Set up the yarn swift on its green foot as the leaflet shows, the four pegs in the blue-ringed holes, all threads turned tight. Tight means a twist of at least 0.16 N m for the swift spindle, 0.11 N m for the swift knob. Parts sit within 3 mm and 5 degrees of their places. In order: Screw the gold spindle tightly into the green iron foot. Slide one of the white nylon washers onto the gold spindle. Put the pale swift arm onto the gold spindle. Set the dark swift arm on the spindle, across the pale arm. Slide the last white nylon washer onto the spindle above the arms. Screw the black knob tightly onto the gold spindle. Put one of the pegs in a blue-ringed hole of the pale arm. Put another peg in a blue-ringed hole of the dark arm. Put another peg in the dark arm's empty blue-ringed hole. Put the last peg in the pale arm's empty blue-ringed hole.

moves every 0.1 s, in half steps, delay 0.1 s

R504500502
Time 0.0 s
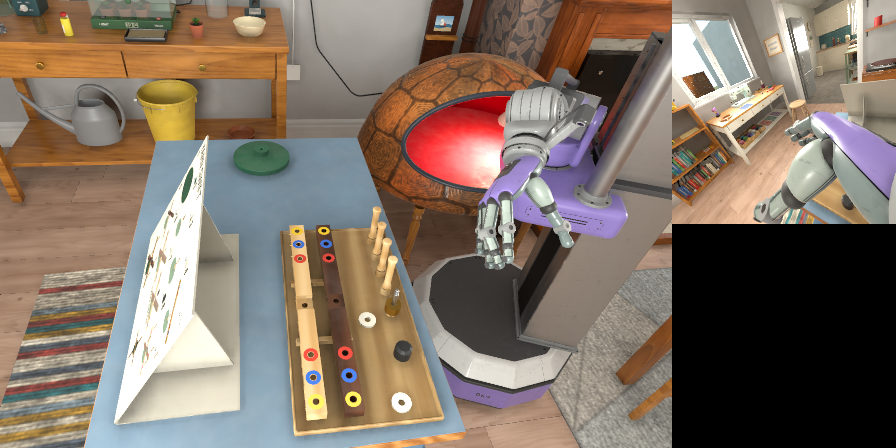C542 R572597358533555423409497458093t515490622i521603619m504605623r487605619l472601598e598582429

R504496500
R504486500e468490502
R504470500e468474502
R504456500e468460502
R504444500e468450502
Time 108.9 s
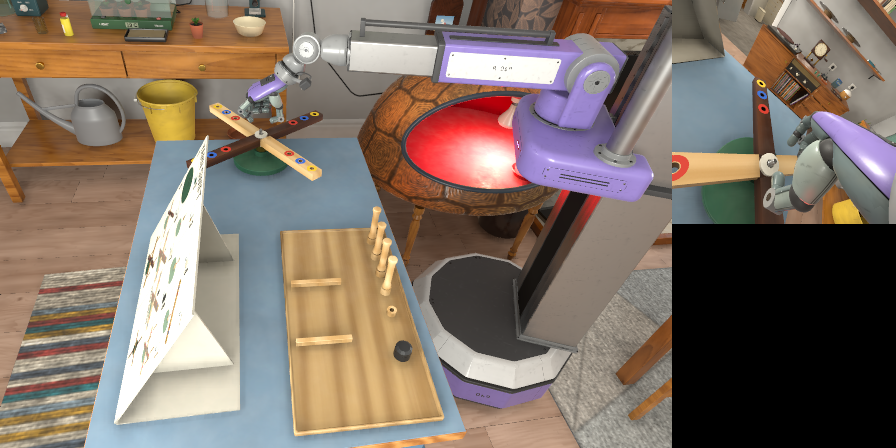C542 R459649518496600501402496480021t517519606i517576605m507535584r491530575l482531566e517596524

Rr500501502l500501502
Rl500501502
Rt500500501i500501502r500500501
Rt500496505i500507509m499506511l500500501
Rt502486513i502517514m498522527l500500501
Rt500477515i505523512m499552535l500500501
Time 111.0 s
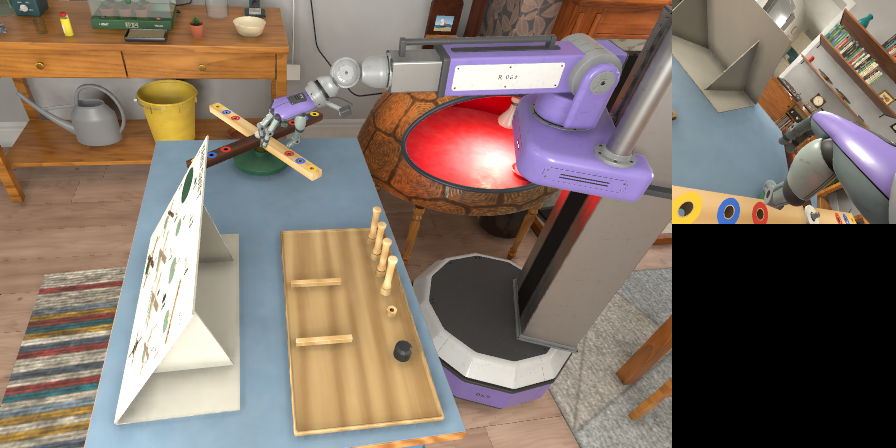C542 R475644483466594494417467455050t515515622i524580623m506579623r491531578l482532570e543602503

R552496393498474514500t500504500i500496500
R552496391499474508500t500499500m500497499r500500498l501500500
R554496393500474504500t500496500i500499500m500499500r500500499l500500501
R554496393498476502500t500499500i500499500
R556498394498476500500i500499500
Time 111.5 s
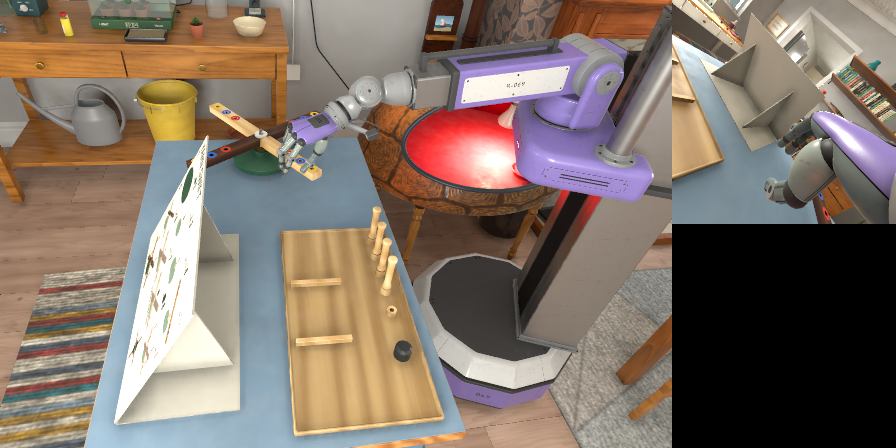C542 R487643456461591486431461439046t515515622i524577623m506575623r491531578l482532570e553603488

R556500394500474500500t500507499i500496500m500497499r500499498l501500499
R558500394502474500500t500502500i500499500m500501500r499500500l501501500
R560500394500474500500t500502500m500501500r499500500
R562500396500474500500r500500501
R564502398500474500500i500501500
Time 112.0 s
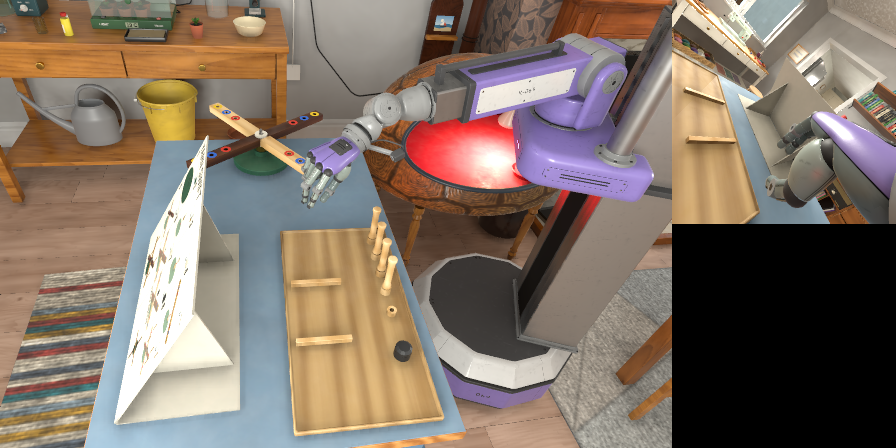C542 R501642429464591479446462425041t515519622i524575623m506576623r491531578l482532570e559603471

R566504399500474500500
R566506399502476498500r500500499l500500501
R565506401504476496500
R568508399507474493500
R568510399509474491500
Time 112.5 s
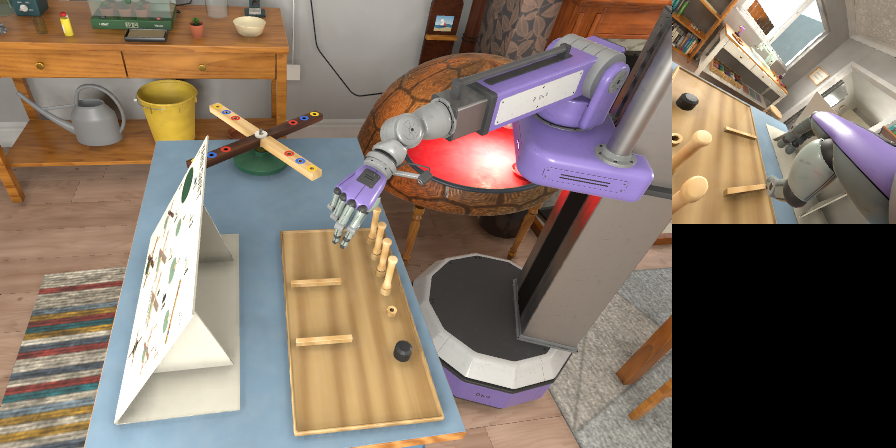C542 R517644403470592476462465414042t515519622i524576623m506576623r491531578l482532570e565603454

R568512399511476487500
R567512401516476484500
R567516401520474482500
R565522403522474480500
R561530406524476481500
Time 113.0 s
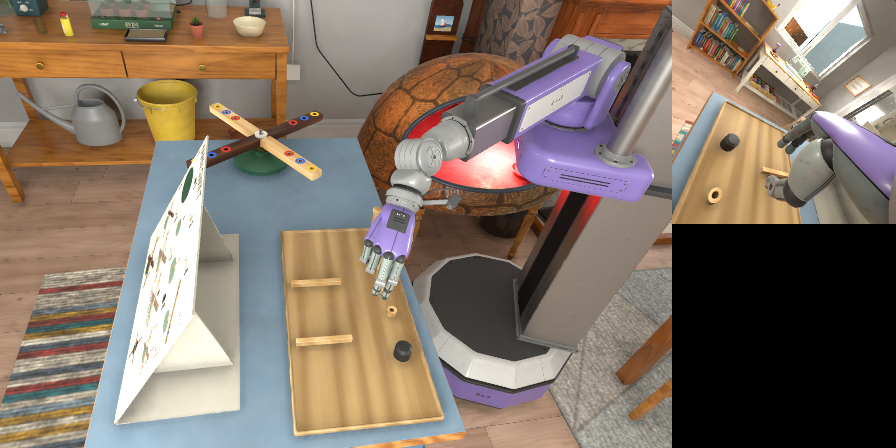C542 R533648379487598485478483404042t515519622i524576623m506576623r491531578l482532570e565600430

R553538419524480483500
R539544440522482484500
R524546464515488488500
R512542485507494493500
R506530497
